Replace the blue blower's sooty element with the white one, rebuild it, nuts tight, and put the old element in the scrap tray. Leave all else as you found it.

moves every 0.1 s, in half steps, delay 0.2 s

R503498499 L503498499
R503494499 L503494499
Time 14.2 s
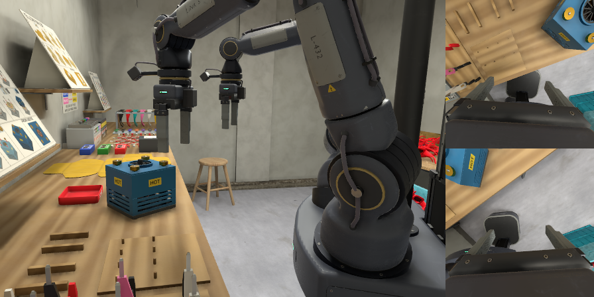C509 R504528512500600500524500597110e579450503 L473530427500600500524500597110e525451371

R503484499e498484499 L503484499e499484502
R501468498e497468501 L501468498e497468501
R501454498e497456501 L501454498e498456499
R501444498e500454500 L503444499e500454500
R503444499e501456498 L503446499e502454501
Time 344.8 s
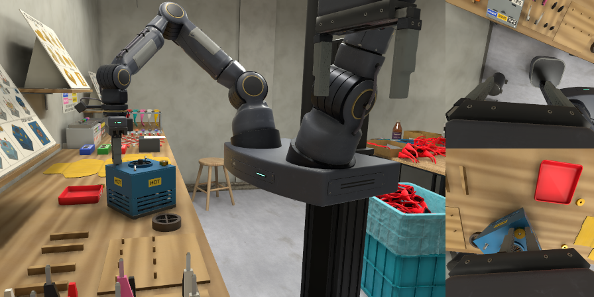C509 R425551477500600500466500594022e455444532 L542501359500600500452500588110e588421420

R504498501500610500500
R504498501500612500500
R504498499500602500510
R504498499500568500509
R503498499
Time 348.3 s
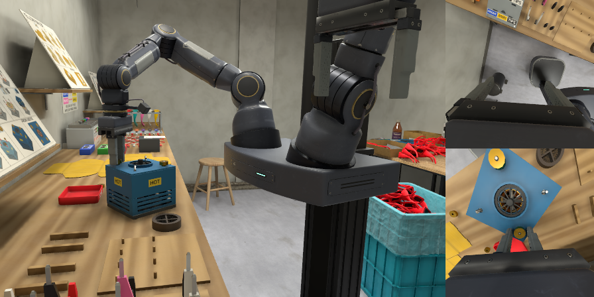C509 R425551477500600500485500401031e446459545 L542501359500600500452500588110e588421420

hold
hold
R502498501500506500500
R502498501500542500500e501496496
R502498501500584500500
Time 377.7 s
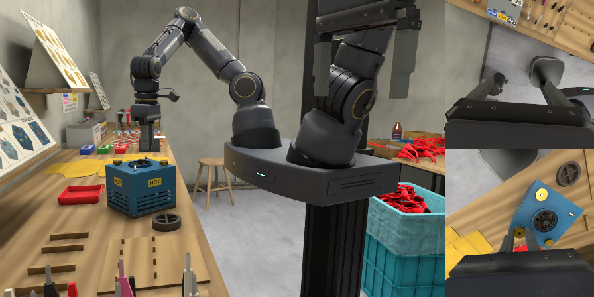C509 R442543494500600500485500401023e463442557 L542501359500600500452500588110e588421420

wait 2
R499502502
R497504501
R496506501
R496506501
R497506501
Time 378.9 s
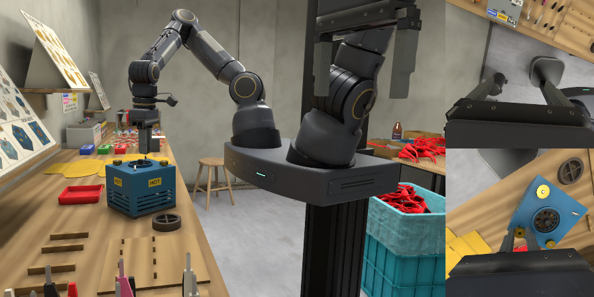C509 R441547494499600500484500401023e461444556 L542501359500600500452500588110e588421420

R502510501
R502510501
R502510501
R502510501
R502508501
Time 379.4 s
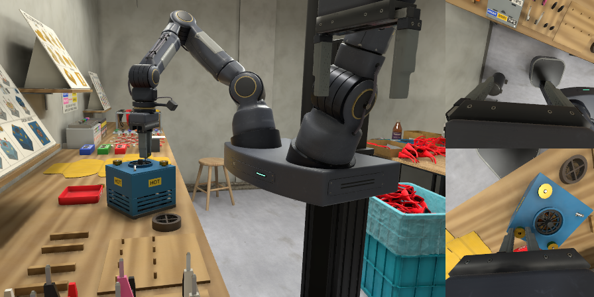C509 R441550494499600500484500401023e460446556 L542501359500600500452500588110e588421420

hold
R502498501
hold
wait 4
R502498501500544500500
R502500501501586498500
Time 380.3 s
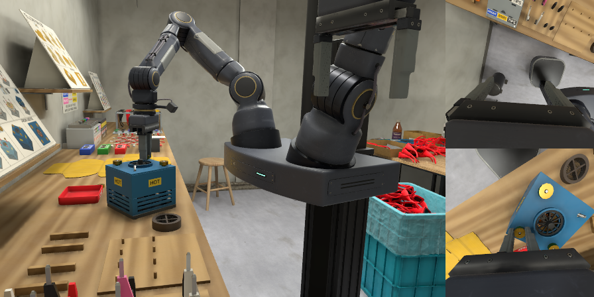C509 R441551494499600500484500401022e459446556 L542501359500600500452500588110e588421420

R504500501501610498500
R502500501500612500500
R502498501500610500500e508484484
R502498501500612500500
R502498501500612500500
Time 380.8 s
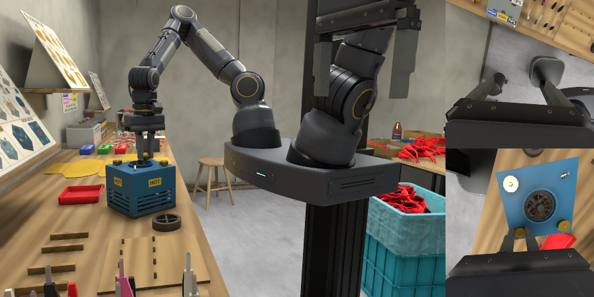C509 R441551494500600500420500440022e461442551 L542501359500600500452500588110e588421419

R502498501500612500500
R502498501500610500500
R502498501500610500500
R502498501500612500500
R502498501500612500500e510488484
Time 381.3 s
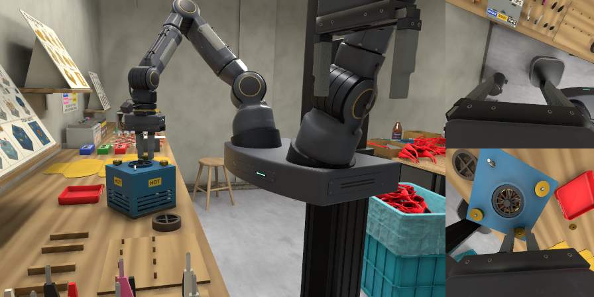C509 R441551494500600500406500533022e463438546 L542501359500600500452500588110e588421419

R502498501500610500500
R502498501500610500500
R502498501500612500500
R502498501500612500500
R502498501500612500500
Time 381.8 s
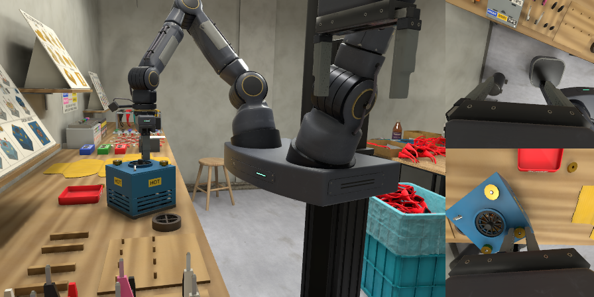C509 R441551494500600500466500594022e466435541 L542501359500600500452500588110e588421419

R501498503500612500500
R501498503500612500500e509490482
R501498503500604500510
R501498503500570500509
hold
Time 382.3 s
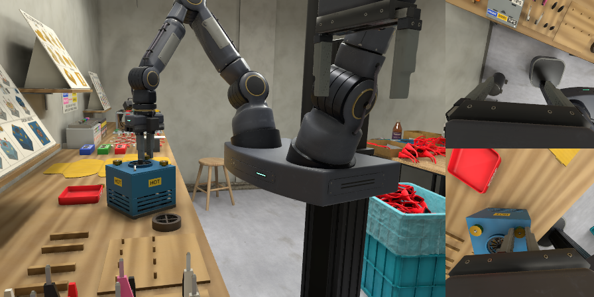C509 R441551494500600500567500575022e469432535 L542501359500600500452500588110e588421419

hold
R502498501500492500500
R502500501500456500500
R502500501500416500500
R501500503500394500500
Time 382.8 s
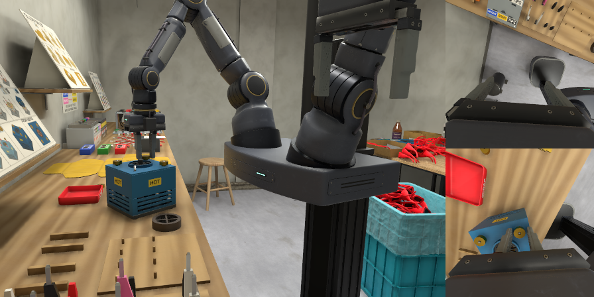C509 R441551494500600500578500562031e470431534 L542501359500600500452500588110e588421419

R501498503500388500500
R502498501500388500500e488514528
R502500501499388502500
R501500503499390502500
R501498503500390500500
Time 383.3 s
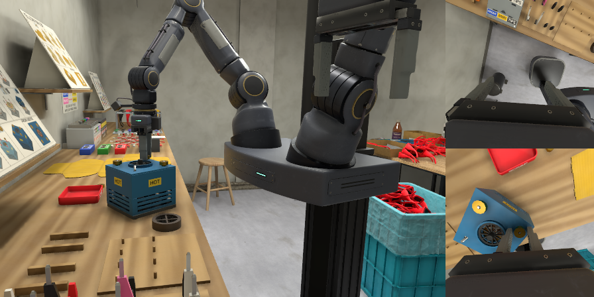C509 R441551494500600500496500600031e467433539 L542501359500600500452500588110e588421419

R500498500500390500500
R500500500500388500500
R502500501500390500500e487518523
R503500503500388500500
R501498503500390500500
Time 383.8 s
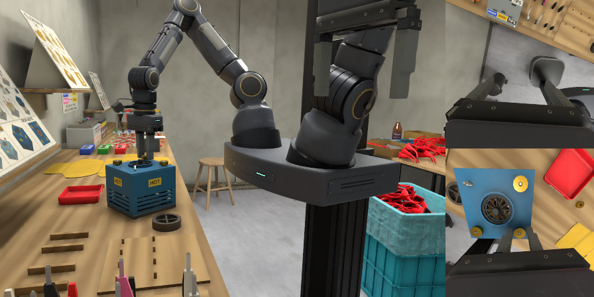C509 R441551494500600500415500552031e465437544 L542501359500600500452500588110e588421420

R502498501500390500500
R502500501499392502500
R502500501499390502500e487520523
R502498501500388500500
R500498500500388500500
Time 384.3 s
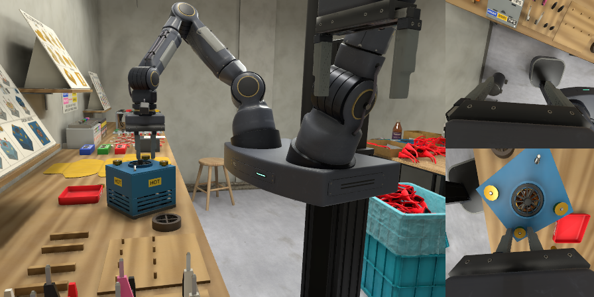C509 R441551494500600500409500459031e462441550 L542501359500600500452500588110e588421420

R502500501500388500500
R501500503500396500500
R501500503500432500500
hold
R502500501
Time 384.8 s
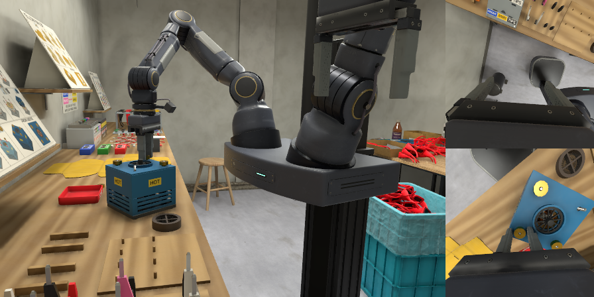C509 R441551494501600500479500402031e459446555 L542501359500600500452500588110e588421420

hold
R502498501500500500479
R502498501
hold
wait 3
R502500501500524500500e499500502
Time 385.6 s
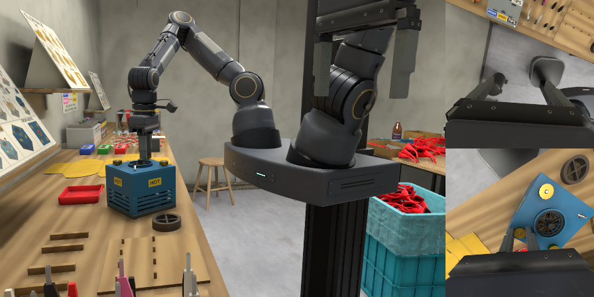C509 R441551494500600500485500401023e459446555 L542501359500600500452500588110e588421420

R502500501500566500500
R502500501500598500500
R502500501500608500500
R502498501500610500500
R502498501500610500500e511484483
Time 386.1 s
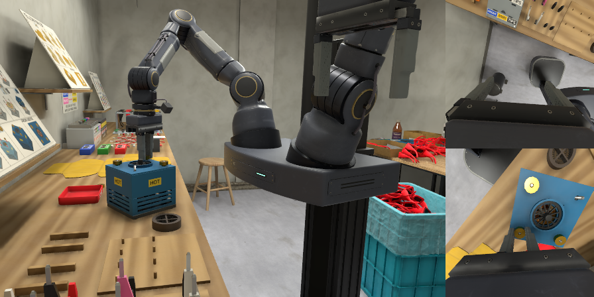C509 R441551494500600500448500415022e460445553 L542501359500600500452500588110e588421420

R501498503500610500500
R501498503500612500500
R501498503500612500500
R502498501500610500500
R502498501500610500500e507486481
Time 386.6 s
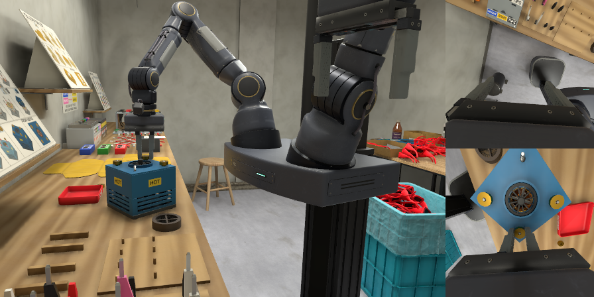C509 R441551494500600500400500495022e463440548 L542501359500600500452500588110e588421420

R502498501500610500500
R502498501500612500500
R502498501500610500500
R502498501500610500500
R502498501500612500500
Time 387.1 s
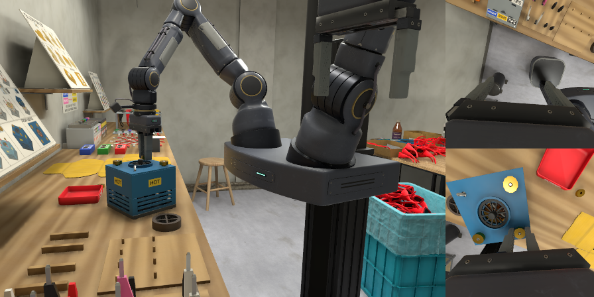C509 R441551494500600500441500581022e465436543 L542501359500600500452500588110e588421420

R502498501500612500500e509492482
R502498501500614500500
R502498501500612500500
R502498501500608500500
R502498501500588500500
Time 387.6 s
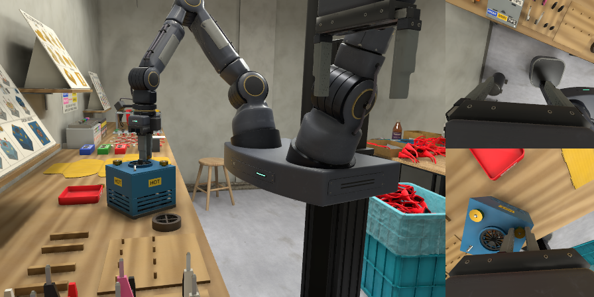C509 R441551494500600500535500594022e468433537 L542501359500600500452500588110e588421420

R502498501500546500500
hold
hold
hold
R502498501500500500510
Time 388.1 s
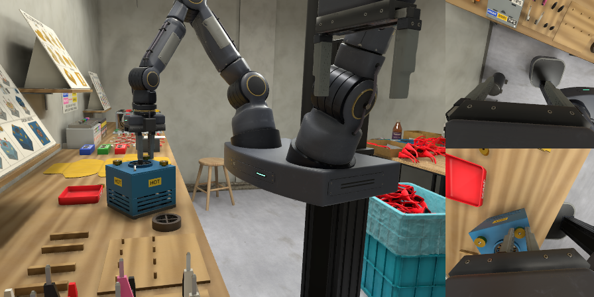C509 R441551494500600500581500559022e470431533 L542501359500600500452500588110e588421420

R502498501500500500509
hold
hold
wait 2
R501500503500476500500
R501500503500434500500
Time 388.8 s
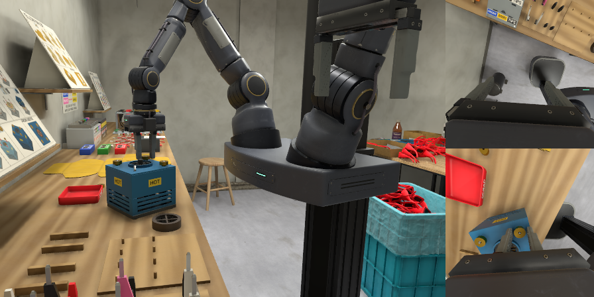C509 R441551494500600500581500559031e470431533 L542501359500600500452500588110e588421420

R501498503500402500500
R501498503500392500500e487514529
R502498501500388500500
R502500501500390500500
R502500501500388500500
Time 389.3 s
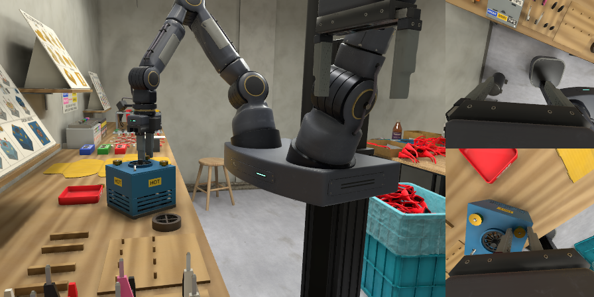C509 R441551494500600500526500597031e468433537 L542501359500600500452500588110e588421420

R501500503500390500500
R501498503500388500500
R502498501500390500500
R502500501500388500500e485518524
R502500501500388500500
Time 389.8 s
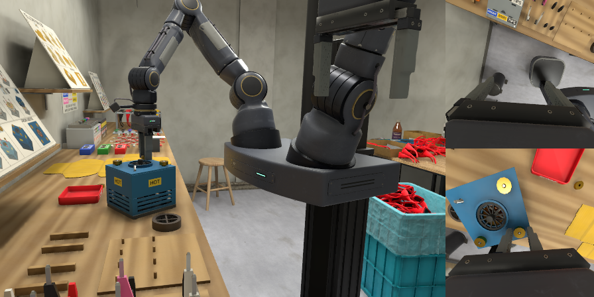C509 R441551494500600500434500576031e465436543 L542501359500600500452500588110e588421420

R501500503500388500500
R502498501500390500500
R502498501500390500500
R502498501500390500500
R501500503500388500500e487522525
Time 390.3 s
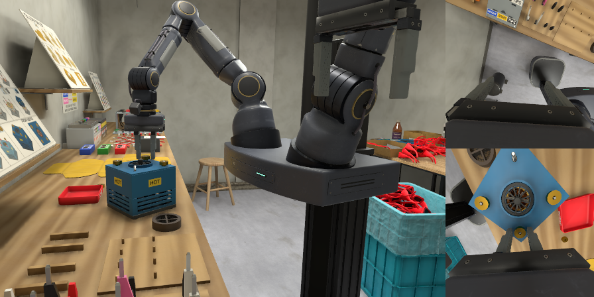C509 R441551494500600500401500487031e462440548 L542501359500600500452500588110e588421420

R499500502499388502500
R501500503499388502500
R502498501500388500500
R502500501500414500500
R500500500500456500500
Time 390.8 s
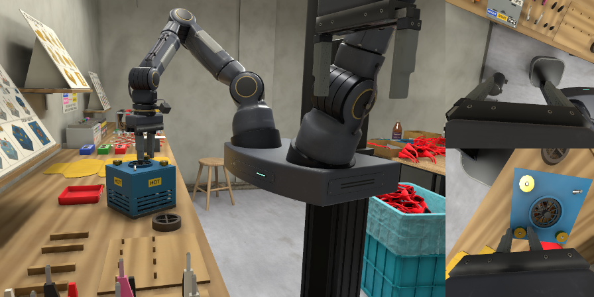C509 R441551494500600500457500410031e460444554 L542501359500600500452500588110e588421420

hold
hold
hold
R502500501500500500479
hold
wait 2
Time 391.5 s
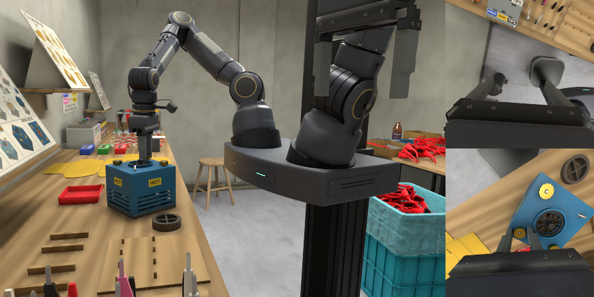C509 R441551494500600500485500401031e458446555 L542501359500600500452500588110e588421420

hold
hold
R502498501500524500500
R502498501500566500500e504492495
R502498501500598500500
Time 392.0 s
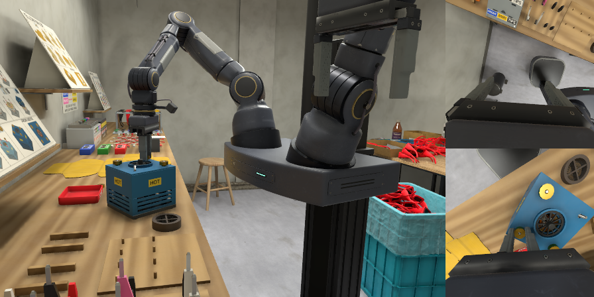C509 R441551494500600500485500401022e458447555 L542501359500600500452500588110e588421420

R502498501500610500500
R502498501500610500500
R502498501500610500500
R502498501500612500500
R502498501500610500500e510484484
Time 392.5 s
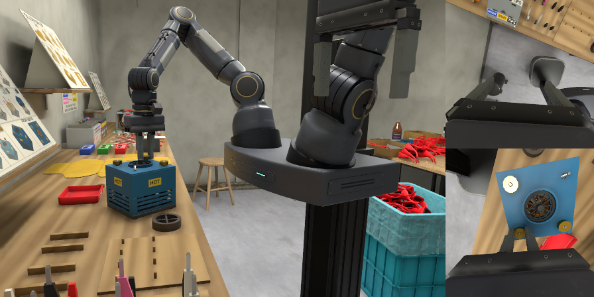C509 R441551494500600500420500440022e460443551 L542501359500600500452500588110e588421420

R502498501500610500500
R502498501500610500500
R502498501500612500500
R502498501500612500500
R502498501500612500500
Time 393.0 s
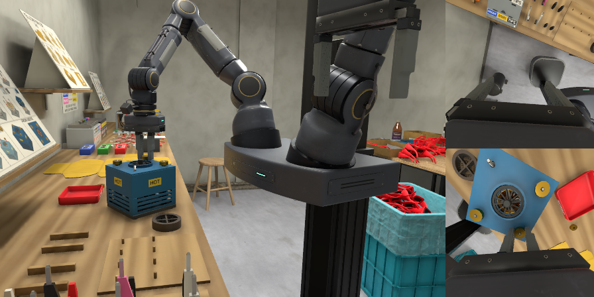C509 R441551494500600500406500533022e463438546 L542501359500600500452500588110e588421420

R502498501500610500500e510488484
R502498501500612500500
R502498501500612500500
R502498501500610500500
R502498501500612500500
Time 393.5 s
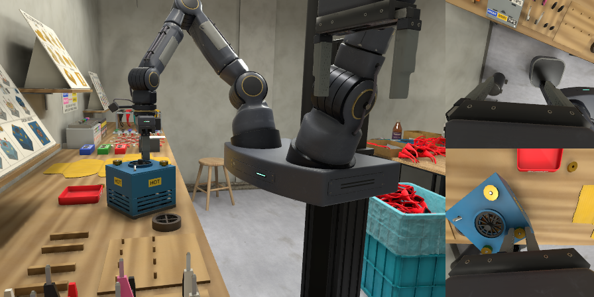C509 R441551494500600500476500597022e466435541 L542501359500600500452500588110e588421420

R502498501500612500500
R502496501500610500500e509490482
R502496501500588500510
R502496501500548500509
hold
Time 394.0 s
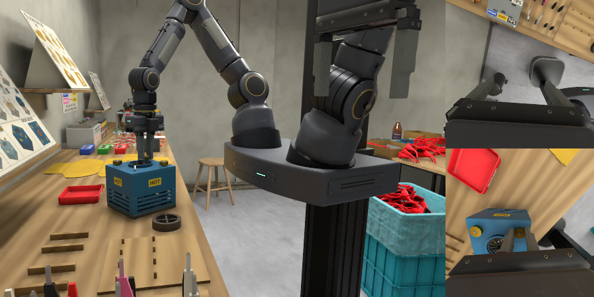C509 R441551494500600500567500574022e469432535 L542501359500600500452500588110e588421420

hold
hold
R501500503
R501500503500476500500
R501500503500434500500
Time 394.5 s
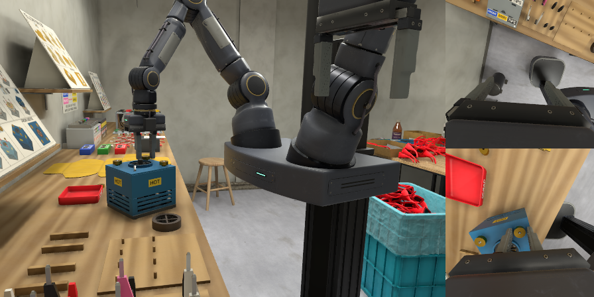C509 R441551494500600500581500559031e470431534 L542501359500600500452500588110e588421420

R501500503500402500500
R501500503500392500500
R502500501500390500500
R502498501500390500500
R502498501500390500500e488516528
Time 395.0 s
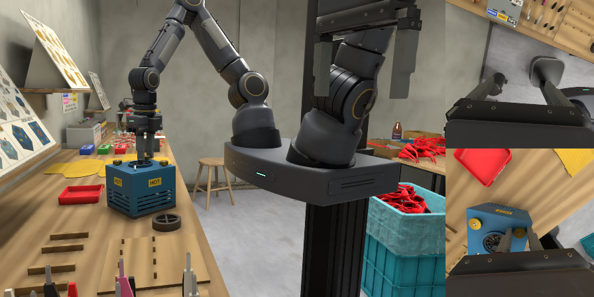C509 R441551494500600500535500594031e468433537 L542501359500600500452500588110e588421419

R501498503500390500500
R501500503500388500500
R502500501500390500500
R502500501500390500500
R502498501500388500500
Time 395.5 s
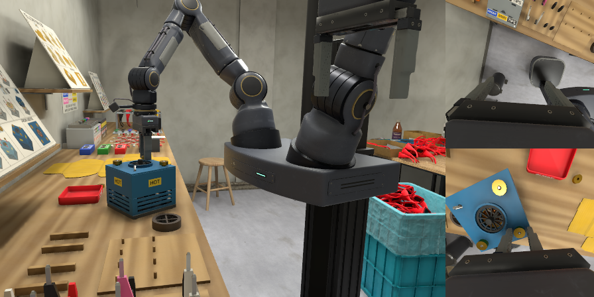C509 R441551494500600500442500581031e465436543 L542501359500600500452500588110e588421420

R501498503500388500500e487518523
R502500501500388500500
R502500501500390500500
R502498501499388502500
R501498503499390502500
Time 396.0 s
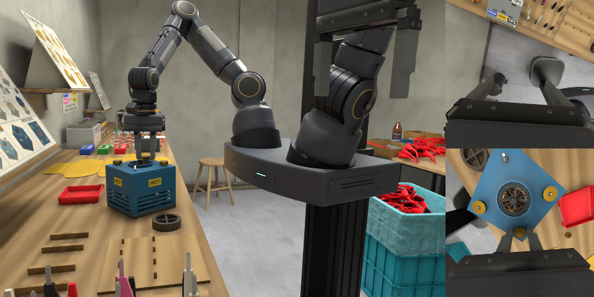C509 R441551494500600500400501497031e462440549 L542501359500600500452500588110e588421420

R502500501500390500500e487522523
R502500501500388500500
R500500500500390500500
R501498503500414500500
R502500501500456500500
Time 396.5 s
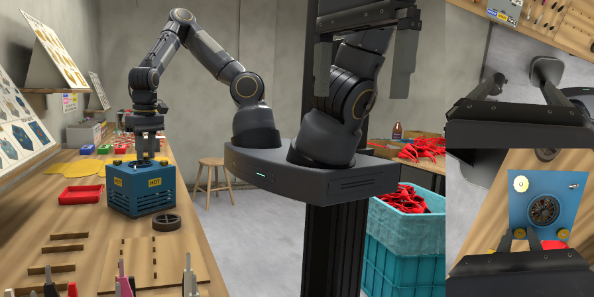C509 R441551494500600500448500415031e459445554 L542501359500600500452500588110e588421420

hold
R502500501
hold
hold
R502498501500500500479
hold
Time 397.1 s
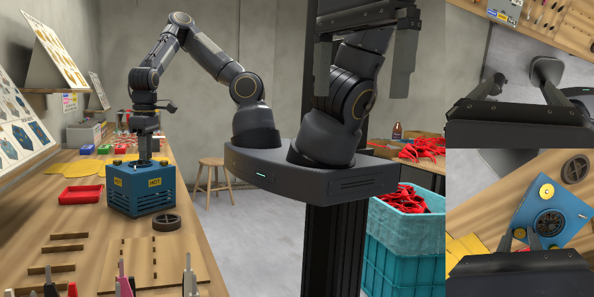C509 R441551494500600500484500401031e458447555 L542501359500600500452500588110e588421420

hold
hold
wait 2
R501500503500524500500
R501500503500564500500e505492493
R501500503500598500500
